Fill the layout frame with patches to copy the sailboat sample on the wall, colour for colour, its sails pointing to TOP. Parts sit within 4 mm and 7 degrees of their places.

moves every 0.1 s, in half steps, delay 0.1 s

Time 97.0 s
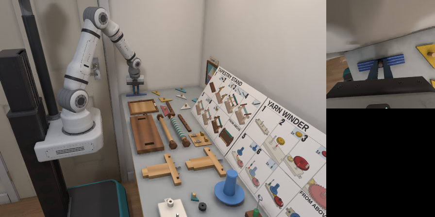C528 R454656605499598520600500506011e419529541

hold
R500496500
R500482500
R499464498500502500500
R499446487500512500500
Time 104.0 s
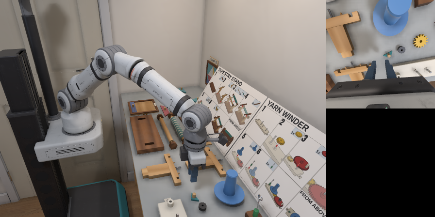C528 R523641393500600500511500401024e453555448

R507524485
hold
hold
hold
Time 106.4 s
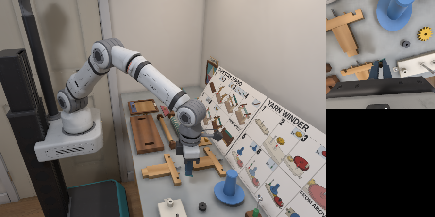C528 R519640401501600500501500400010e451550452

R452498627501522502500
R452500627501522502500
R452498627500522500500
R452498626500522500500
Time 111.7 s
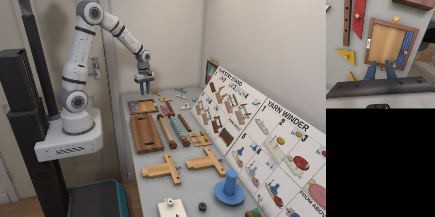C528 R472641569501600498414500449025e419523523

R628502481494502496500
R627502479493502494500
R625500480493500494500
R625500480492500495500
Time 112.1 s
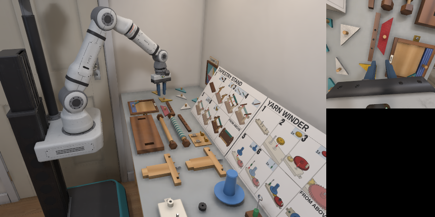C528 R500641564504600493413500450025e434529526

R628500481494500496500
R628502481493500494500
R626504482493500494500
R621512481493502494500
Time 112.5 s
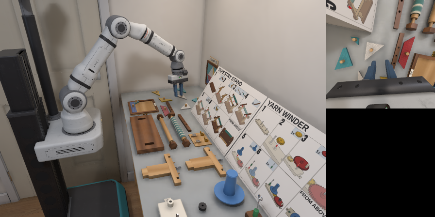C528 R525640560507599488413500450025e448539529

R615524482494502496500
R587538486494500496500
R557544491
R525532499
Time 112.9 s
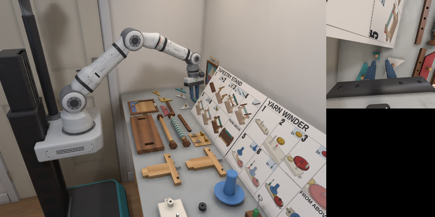C528 R548645556508598483413499451025e463554530

hold
hold
hold
hold
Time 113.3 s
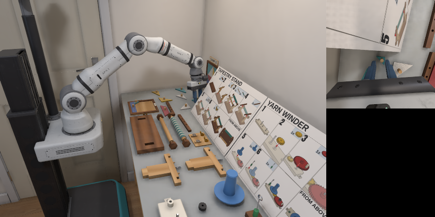C528 R551649556510598483413500451025e466558531

R500508494
R498518490
R498524490
R500524496
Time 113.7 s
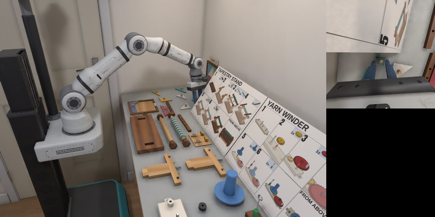C528 R551650555510598483413500451025e466558531

R499522498
R500518500500500500475
R500512500
R500504500
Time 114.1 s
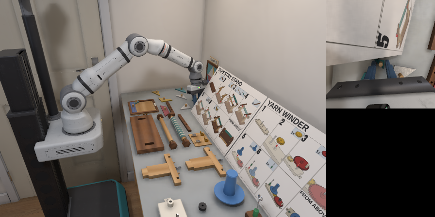C528 R551655554510598483413500451025e467559531

hold
hold
hold
R500496500
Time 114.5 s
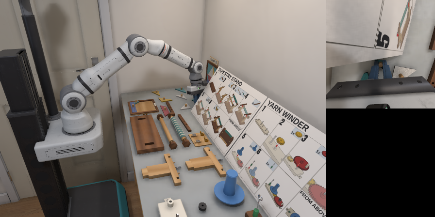C528 R551656554510598483413500451011e467560531

R500482500
R497464499
R484446498500502500500
R464440495
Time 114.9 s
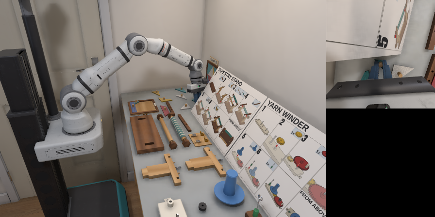C528 R550651554510598483413500451010e466558531

R425450490500502500500
R394470485500502500500
R373486482
R369494482499504503500
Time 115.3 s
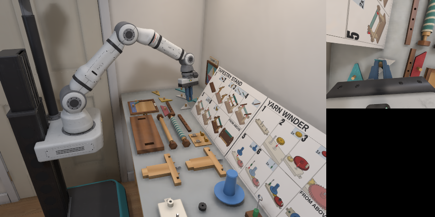C528 R535643552510598483412501452010e455545528

R366498481499504503500
R364500481501504502500
R365500479500504500500
R366500481
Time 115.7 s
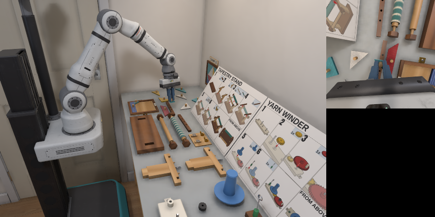C528 R511643549509598483411500454010e439531524

R366500481499504503500
R366500481
R371506481501504502500
R380512482
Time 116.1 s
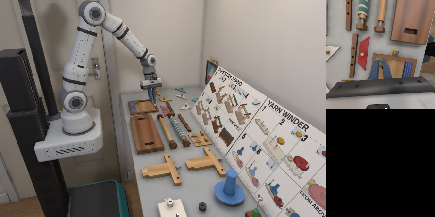C528 R481643544509598482410500456010e422522518

R407522486
R441526491
R473520497
R491508499500502500500
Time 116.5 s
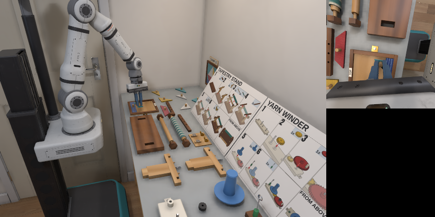C528 R465647542509598482410500457010e412519515

hold
hold
hold
R503514501
R504528500
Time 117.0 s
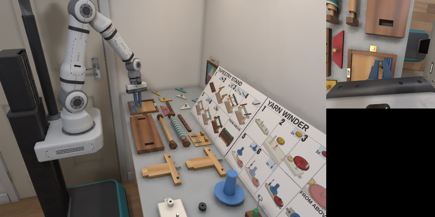C528 R464648542509598482409500458010e412519515

R504532499
R501524497
R496516495
R495510493
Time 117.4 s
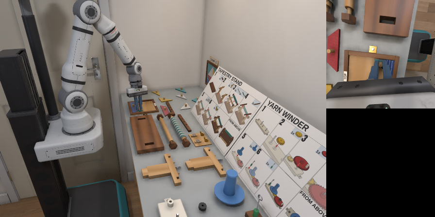C528 R465653542509598482409500458010e416520518

R495504493
R499502496500500500514
hold
hold
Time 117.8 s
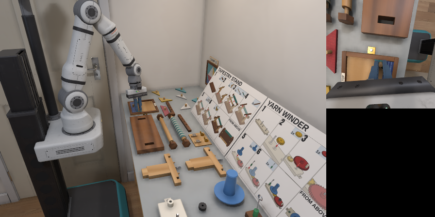C528 R464655541509598482409500458010e417521519

hold
hold
hold
R500498500
R500484500
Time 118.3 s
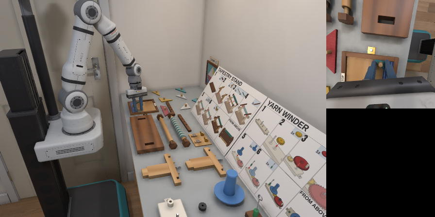C528 R464655541508598482409500458024e417521519

R502468499
R511446502503494501500
R530436506505488502500
R560446511508476505500
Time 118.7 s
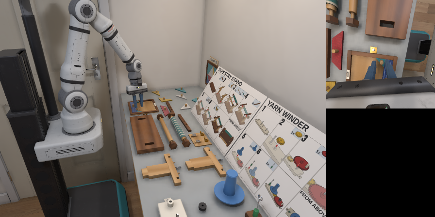C528 R466647541509598484411500455024e413519515

R586470516511466506500
R603490518512458508500
R606500519512456510500
R603510518511456511500
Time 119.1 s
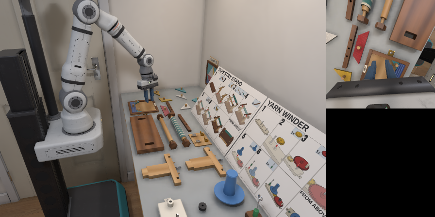C528 R483641544507600493424500435024e417520514

R597522518511460511500
R573538513507470508500
R548544507504480505500
R520532503503490501500
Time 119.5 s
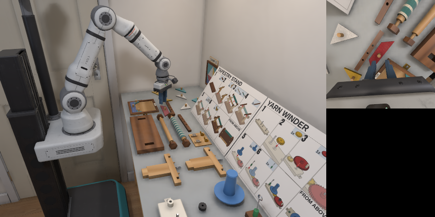C528 R500647547500600499442500419024e433527518

hold
hold
hold
R500500500
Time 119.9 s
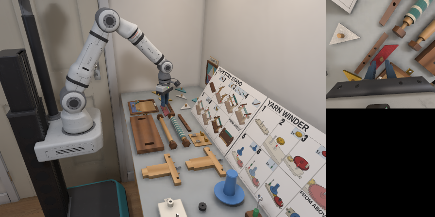C528 R502649547500600500444500417024e438529519

R501504497
R502512493
R502522493498500501500
R500524496
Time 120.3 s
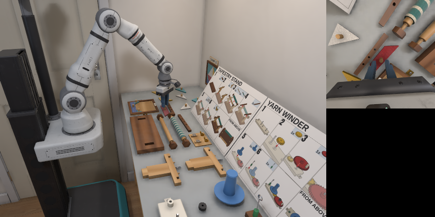C528 R502651546500600500444500417024e438529519

R500524500
R500520500
R500516500500500500476
hold
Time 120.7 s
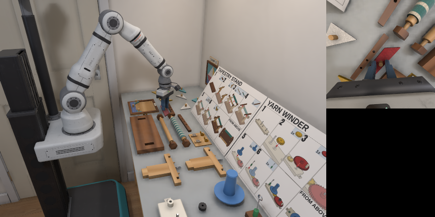C528 R502655546500600500444499417024e441531520

hold
hold
hold
hold
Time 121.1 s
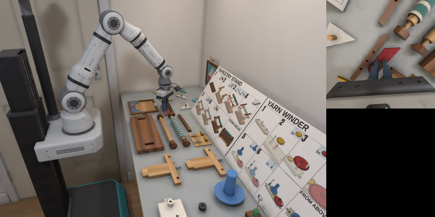C528 R502656546500600500444499417011e441532520

R500490500
R500474500
R498454501500494500500
R492440501500482500500
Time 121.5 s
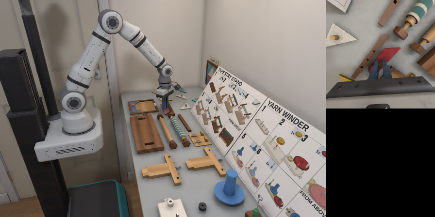C528 R502654546500600500444500417010e440531520

R482442505500460500500
R471460507500436500500
R463482510501418502500
R461494511501408502500
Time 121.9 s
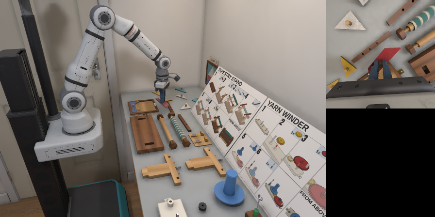C528 R498643547500600500474500403010e433526517

R459498509501404502500
R459498511502404499500
R457500512502406499500
R459500511501406502500
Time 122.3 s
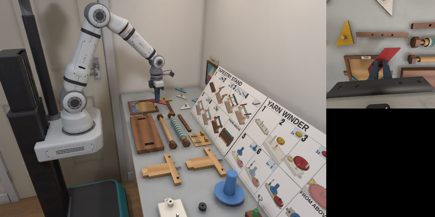C528 R490643549501600500539500408010e427524517

R459500509501404502500
R459498509501404502500
R457498510500404500500
R459500511500404500500
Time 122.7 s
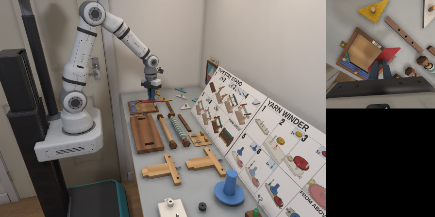C528 R482643551500600500583500444010e422522517

R459500511500404500500
R459500511501406502500
R459500511501406502500
R459500511503404501500
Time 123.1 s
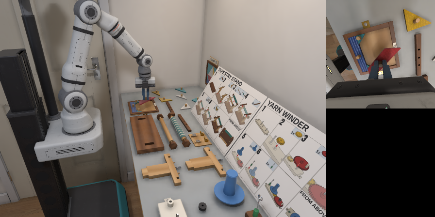C528 R474643554500600500600500507010e417520516

R459504509503404501500
R459508509502408499500
R467518508500422500500
R477526507500446500500
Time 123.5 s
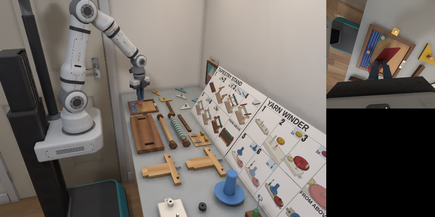C528 R465644556500600500569499572010e413519516

R488526502501470502500
R494514500500488500500
R498502501500496500500
R500498500
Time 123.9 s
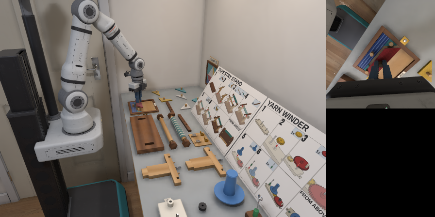C528 R463648557500600500554500584010e415520518

hold
R500502500
R500514500
R502528499501500497500
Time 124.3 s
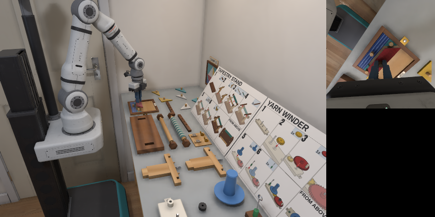C528 R463648557500600500554500584010e415520518

R503532497
R501526497
R495516498
R491510499
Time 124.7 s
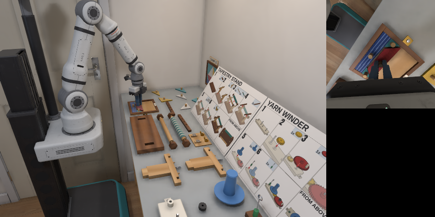C528 R463654556501600501554499584010e418521520

R493504498
R497502499500500500514
hold
hold
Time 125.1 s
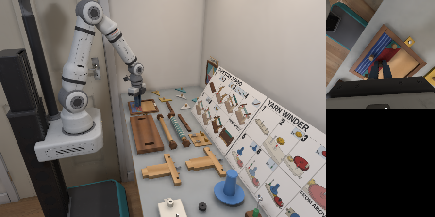C528 R462655556501600501554499584010e418522521

hold
hold
hold
R500498500
R500484500
